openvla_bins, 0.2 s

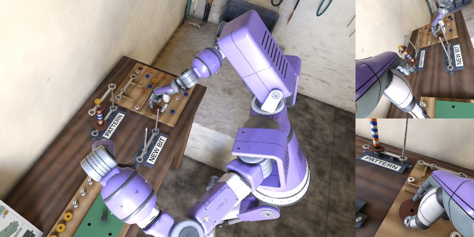R -99 -52 1456, -26 83 50, -92 -37 13, 23, tips 15 20 125, 15 73 126, 6 44 74, -10 40 65. L -223 147 983, -13 61 78, 14 79 -59, 96, tips 15 12 123, 21 -106 124, 4 -106 125, -13 -107 122. Base. Camera 1156, 13 -61 -78

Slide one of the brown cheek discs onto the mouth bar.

128 127 127 128 128 128 22 128 130 127 128 126 127 128 128 127 128 128 126 128 128 128 128 128 128 255 128 128 128 128 128 128 128 128 128 128 128 128 128 128 128
